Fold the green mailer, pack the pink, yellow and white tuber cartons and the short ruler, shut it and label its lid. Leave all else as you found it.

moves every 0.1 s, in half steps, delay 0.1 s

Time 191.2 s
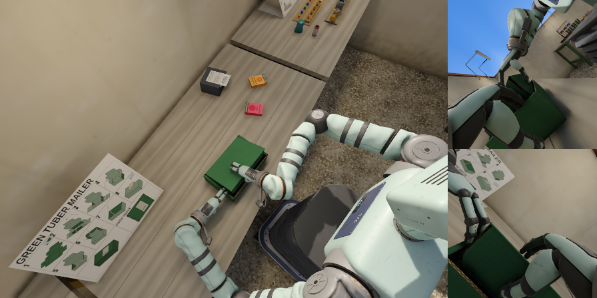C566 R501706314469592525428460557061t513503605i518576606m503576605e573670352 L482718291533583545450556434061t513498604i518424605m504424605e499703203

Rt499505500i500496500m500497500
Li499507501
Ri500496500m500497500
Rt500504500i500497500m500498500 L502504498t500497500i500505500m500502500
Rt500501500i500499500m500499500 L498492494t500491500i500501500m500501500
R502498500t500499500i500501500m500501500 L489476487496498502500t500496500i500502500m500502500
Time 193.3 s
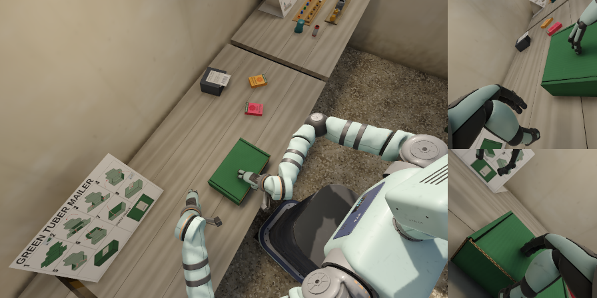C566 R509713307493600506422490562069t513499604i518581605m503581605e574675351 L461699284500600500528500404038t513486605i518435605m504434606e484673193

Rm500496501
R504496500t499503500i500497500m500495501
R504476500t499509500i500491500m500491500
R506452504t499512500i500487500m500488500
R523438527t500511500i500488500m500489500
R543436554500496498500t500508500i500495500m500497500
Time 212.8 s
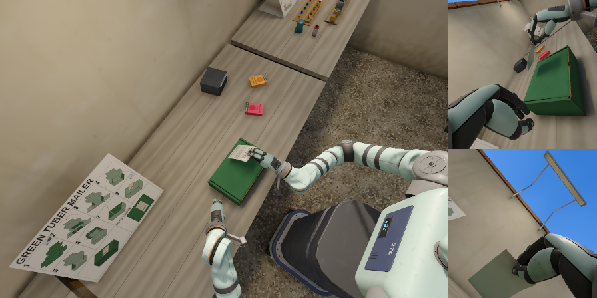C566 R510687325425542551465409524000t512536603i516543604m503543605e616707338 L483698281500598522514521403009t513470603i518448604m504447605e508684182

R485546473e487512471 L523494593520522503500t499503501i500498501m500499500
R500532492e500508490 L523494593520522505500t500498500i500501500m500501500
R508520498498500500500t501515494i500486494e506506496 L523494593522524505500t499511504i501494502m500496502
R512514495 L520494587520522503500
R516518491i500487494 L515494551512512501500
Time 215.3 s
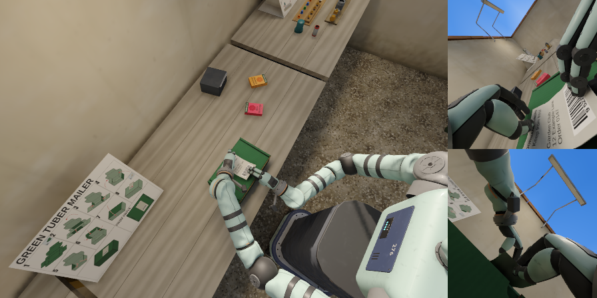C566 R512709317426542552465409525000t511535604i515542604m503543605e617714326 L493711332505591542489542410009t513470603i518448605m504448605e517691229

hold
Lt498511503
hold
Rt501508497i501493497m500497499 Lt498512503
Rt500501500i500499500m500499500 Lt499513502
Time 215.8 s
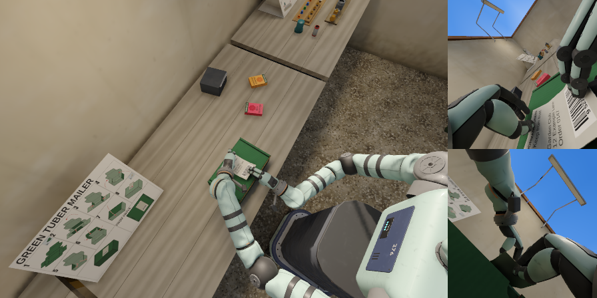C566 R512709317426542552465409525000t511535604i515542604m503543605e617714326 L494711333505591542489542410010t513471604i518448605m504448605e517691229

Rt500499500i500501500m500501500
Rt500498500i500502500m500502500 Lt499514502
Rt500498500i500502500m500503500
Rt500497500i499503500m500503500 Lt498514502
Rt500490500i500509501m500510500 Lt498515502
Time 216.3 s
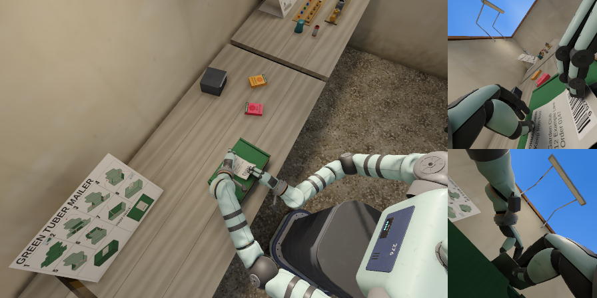C566 R512709317426542552465409525000t511532604i515545604m503545605e617714326 L494711333505591542489542410011t513471604i518448605m504448605e517691229

Rt501483500i501515501m500515500
Rt501476499i502518501 Lt498515502
Rt502479498i502513500m500512500 Lt499516502
Rt501483498i502507500
Rt501483499
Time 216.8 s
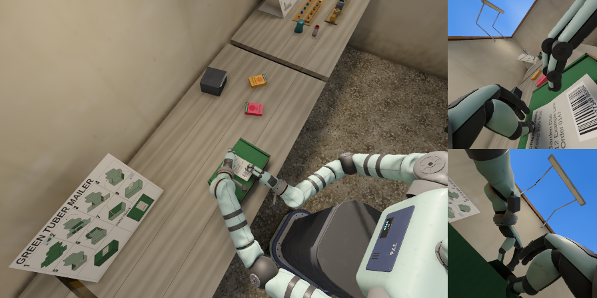C566 R512708317426542553466409525033t513518603i516563605m503562605e617714326 L494710333505591542489542410012t513472604i518448605m504448605e517691229

Rt501482499i501501500
Rt501481499 Lt498516502
Rt501481499
Rt501480499 Lt498517502
R508508494t501479499
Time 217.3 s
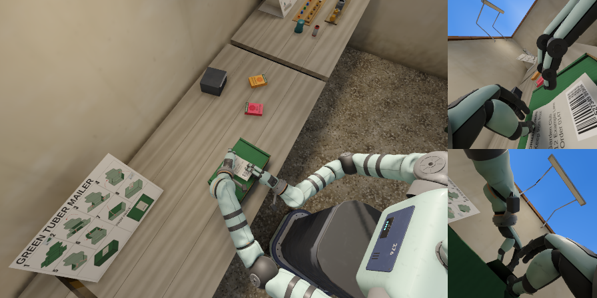C566 R512708317426542552466409525035t513517603i518565605m503565605e617714326 L494710333505591542489542410012t513472604i518448605m504448605e517691229

R517508487e510504500
R529508479t501479498e518508497
R539508472t501481498e526514493 Lt499517502
R548498492t500486499e536510506
R560480529t500492499e556498533
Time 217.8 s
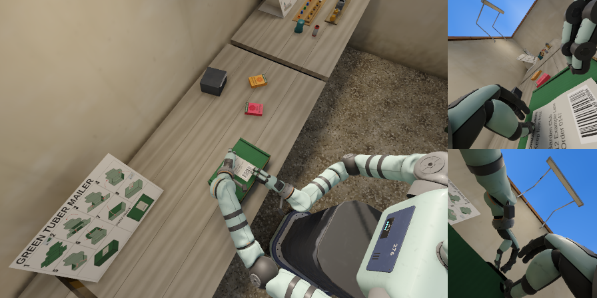C566 R519708313426543552465410525048t514505602i518565605m503565605e620716326 L494710333505591542489543410012t512473604i518448605m504448605e517691229

R565468559498498492500t499509502e569484559
R566472573493492480500t499513502e574470574
R562478579489486471500e576452584 L508512494
R558480581486484461500e573430593 L519512485
R554484581484482453500e567404597 L527512479t501518503
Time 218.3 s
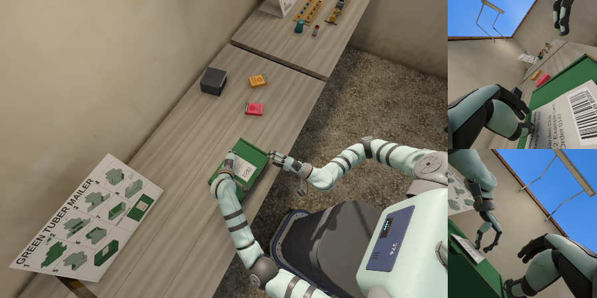C566 R536703330431559543448419527040t513512604i518565605m503565605e639709342 L495710332505591542489542410012t510473604i518448605m504448605e517691229

R552486580482478451500e561376597 L531512474t503518503
R550486578482478451500e556350589 L531512474t505518503
R550490580481478449500 L531514474t507518502
R550490582481480447500 L531514474t508518502
R548488584481480447500 L531514474t509518502
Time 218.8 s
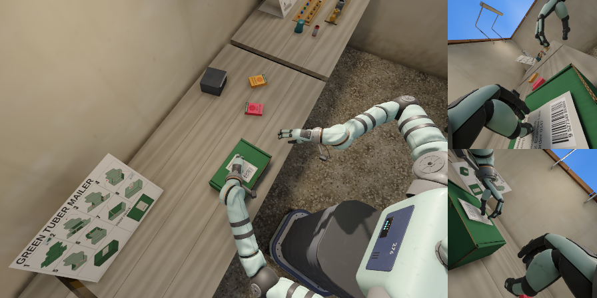C566 R552701352461590519412457522039t513514604i518565605m503565605e657673366 L502710327504591542489543410012t508472604i518448605m504448605e518697221

R548488584479480447500 L533514476t510519502
R548488584479482449500 L533514476t511519502
R535490564484484463500 L533514476
R515494527491492482500 L533514476t510520502e517522479
L525514481t510520503e517520485
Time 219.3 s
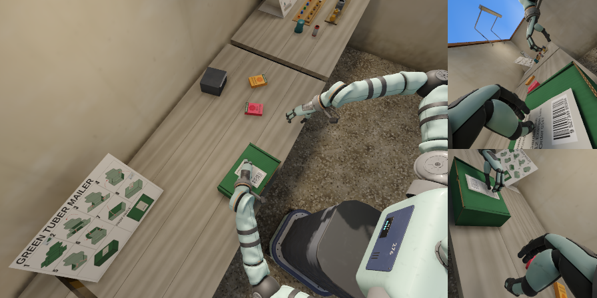C566 R564699372498600500400498510039t513514604i518565605m503565605e661644369 L510711321505590542489543410011t512471603i518448605m504448605e520701214

R500498498500500498500 L513512489
L506512494t508521503
hold
Lt506521502
hold
Lt505521502
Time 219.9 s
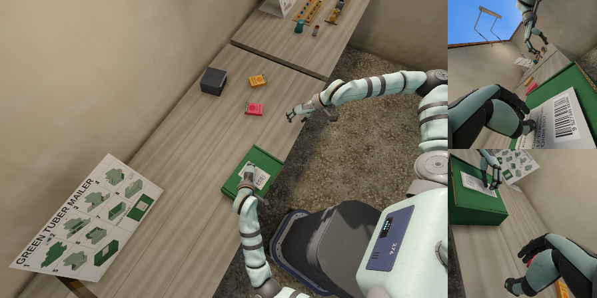C566 R564699372500600500400500510039t513514604i518565605m503565605e660644370 L513711319505590542489543410011t515472604i518448605m504448605e521703213

R500498494
Lt504522502
hold
Lt503522502
hold
R498498490500496500500t499497501i500503500m500503500
R488504455500480500500t499491501i500509500m500509500 L502510496t503522502
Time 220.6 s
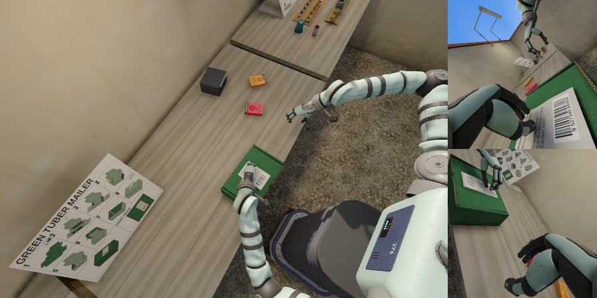C566 R564699371500600500400500509039t513514604i518565605m503565605e660644370 L513711319505590542489543410011t514472603i518448605m504448605e521703213

R476508417500462500500t500489500i500511500m500511500 L502506496t502522503
R473510399500452500500
R473512397500452500500
R473512397500452500500t500498500 Lt502520502
R473512397500452500500
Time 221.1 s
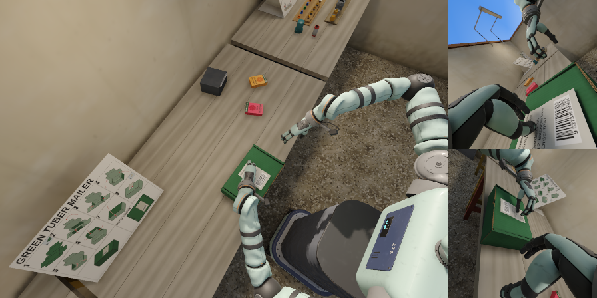C566 R558703348500600500404500472061t513503604i518576605m503576605e652650371 L513710320505590542489543410013t514474605i518448605m504448605e521703213

R473512397500452500500
R473510397498452500500 Lt501519501
R473512397498452500500
R471514399500452500500
R471518401500454500500
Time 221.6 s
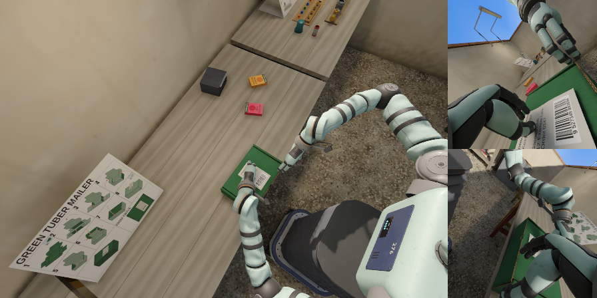C566 R550707320500600500427500431062t513502604i518576605m503576605e633660371 L513710320505591542489543410013t514474604i518448605m504448605e521703213

R470530411500458500500
R471556445500470500500 Lt500518502
R473574483498486502500
R476552505498496502500
R481516513
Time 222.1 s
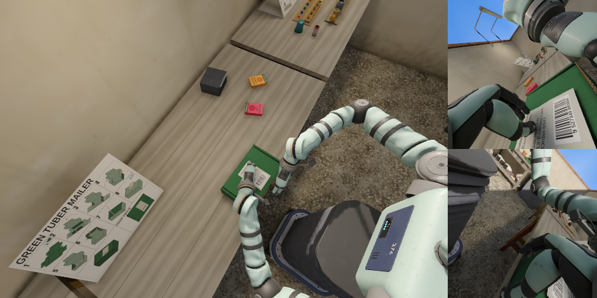C566 R542721306500600499449499414062t513502604i518576605m503576605e615672363 L513710320505590542489543410013t514474604i518448605m504448605e521703213

R483500513
R483498513 Lt499517502
R483498513
R479498515t498500500 L500510496
R477498515 Lt501516502
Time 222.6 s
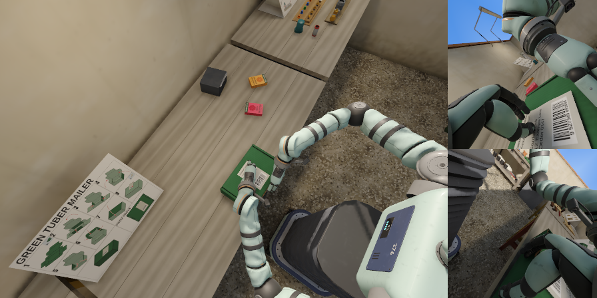C566 R538722309500600499450499414062t515502605i518576605m505577605e613674362 L513710319505590542489543410014t511474604i518448605m504448605e521703213

R477498517t497500500 Lt503515502
R477498517t496500500 Lt505515503
R481496515m497500500 L502510498t506514502
R481496517m497500500 Lt507513502
R479498517 L502512498t508513502
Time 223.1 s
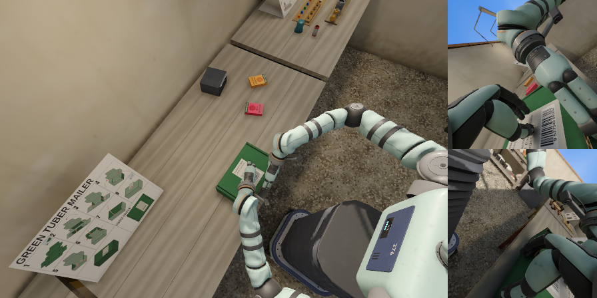C566 R533722312500600500450499413062t512502605i518576605m505577605e610674360 L513710319505591542488542410014t510475604i518448605m504448605e521703213

R479498515m497499500
R479496517t499500500 Lt507512502
R479498517 L502512500t507512502
R481498515m496499499
R487496513 Lt506512502
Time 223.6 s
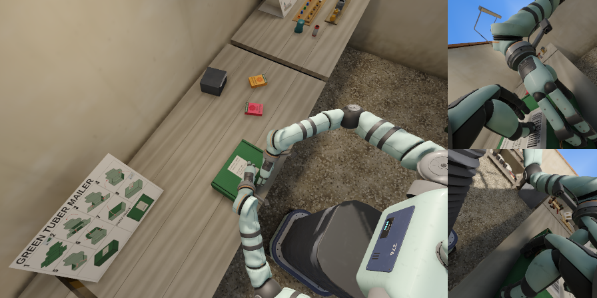C566 R528722316500600499450499413062t513502605i518576605m505577605e607674359 L513711319505591542488542410013t513474604i518448605m504448605e521703213

Rm496499499
Rt499500499m496499500 Lt504512502
Lt503512502
R500498502
R512498495
R526492491 L502508498t502512502
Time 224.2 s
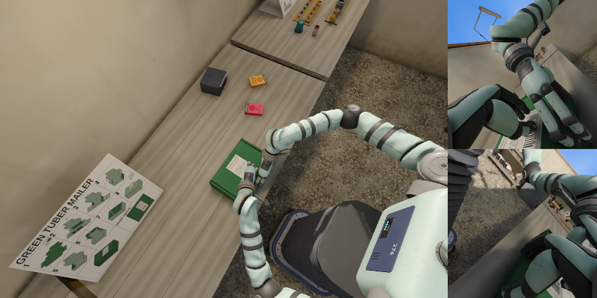C566 R527722316499600500450499413061t512503604i518576605m502576605e606674358 L513711319505591542489542410013t514473604i518448605m504448605e521703213

R536464504t500500501 L502498498
R543436524500502500500m502500500 L500488502t501512502
R546430544500512498500m503501500 L483480515t499510502
R549440558500524498500t501500500 L461478528t498505501
R549456568500536500500 L450482535t497494499
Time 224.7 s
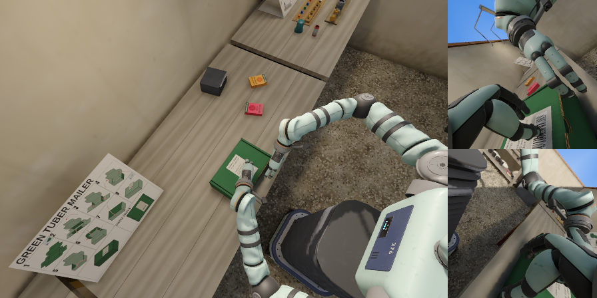C566 R538710322500600500444500417062t512502605i518576605m502576605e616667365 L510708322506591542489542410023t516484606i518448605m504448605e520701214

R548470576500546498500 L448490537t498490498
R546478582498550498500 L448500537
R544484582500554500500 L452508532t499494498
R544486582500554500500 L471512517t499497499
R544486580500554498500 L492512504
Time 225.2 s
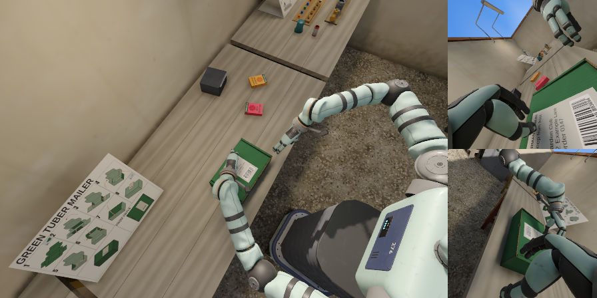C566 R550703345499600500413499451062t513502605i518576605m503577605e639657372 L496709332506591542488542410014t513474604i518448605m504448605e517692226

R544484578500554498500 L500514496
R544484580502554500500 L500512496
R542486580502554500500 L500510498t500502501
R538488576500550500500 L500508500500498500500
R522492547500530500500 Lt500505502
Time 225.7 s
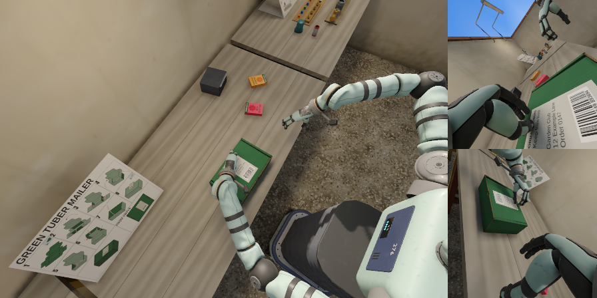C566 R562700367500600500400500501062t513502605i518576605m503577605e657646370 L495711332505591542489542410009t513470603i518448605m504448605e517692227

R507496516 Lt500506502
Lt500507502
Lt499508502
Lt499509502
Lt499510502
L502504500t499514502i500497500m500497500
L502486500t499521501i500491500m500491500
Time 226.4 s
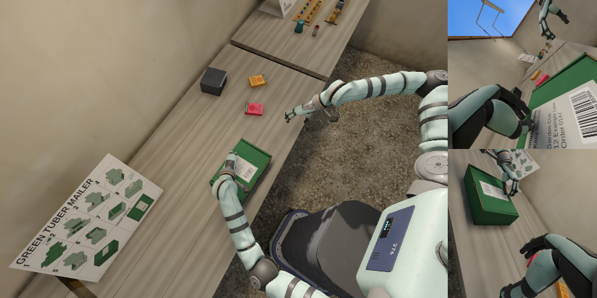C566 R564699371499600500400499509062t513502605i518576605m503577605e660644370 L495711332505591542489542410009t513470603i518448605m504448605e517692227

L502462494t499529500i500486500m500486500
L505438476498498500500t500532497i500483500m500484500
L506426454496494500500t500515499i500484500m500483500
L496446428492488498500t500503500
L485476409486484497500t501495501e481500431
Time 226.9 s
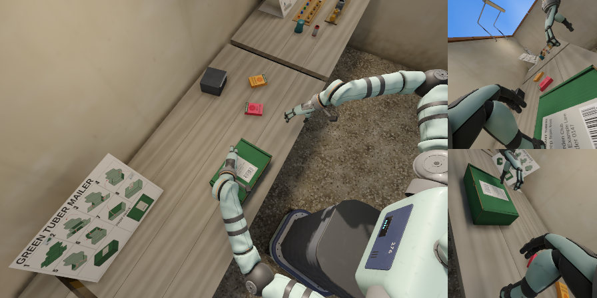C566 R564699372499600500400500509062t513502605i518576605m503577605e660644370 L496700327504591540491540409060t513503603i518429605m503430605e513689223

L479494399484482497500t500495501m500498500
L477500399484482497500
L477502399484482497500
L477502399484482497500
L477500399484482497500
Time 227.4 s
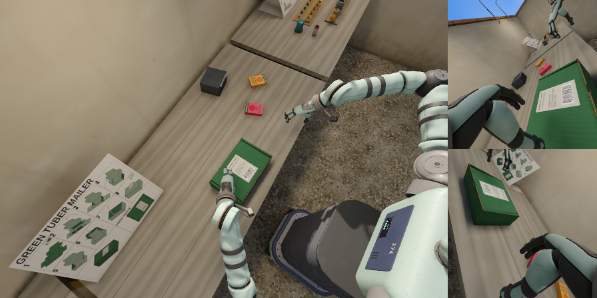C566 R564699371499600500400499509062t513502605i518576605m503577605e660644369 L490697301500596528508528404061t513498605i518424605m503424605e508689201

L475500399484480497500e498482426
L475500399484480495500e502480428
L475502399484482495500e502474428
L475502399482482497500e506468428
L477500399482482497500e511466429
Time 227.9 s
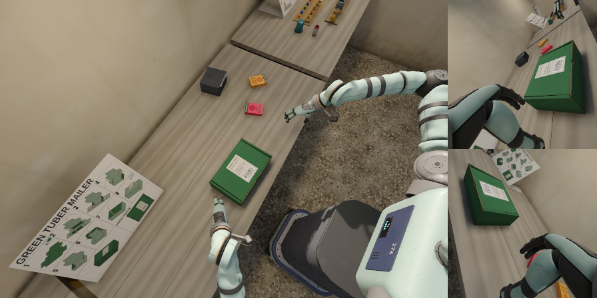C566 R564699371499600500400499509062t513502605i518576605m503577605e660644370 L483698273499599514527514405061t513498605i518424605m503424605e509683179

L477500399484480497500
L477502407484482497500
L487498443490490498500
L497498478
hold
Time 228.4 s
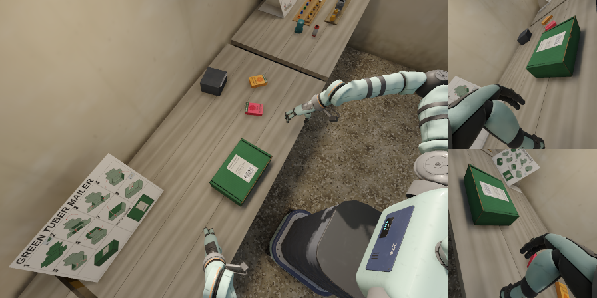C566 R564699371499600500400499509062t513502605i518576605m503577605e660644369 L477699250500600501541501409061t513498605i518424605m503424605e512675162

hold
hold
hold
hold
L500498496
hold
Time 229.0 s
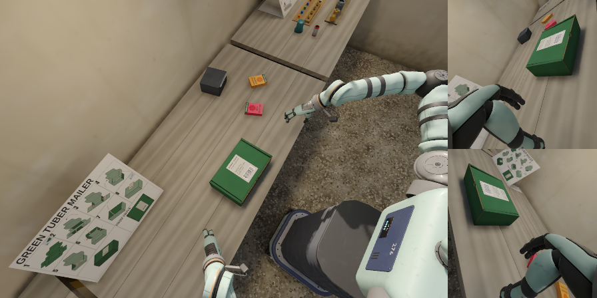C566 R564699371500600500400500509062t513502605i518576605m503577605e660644370 L477699249500600500541500409061t513498605i518424605m503424605e512674162

hold
hold
hold
hold
hold
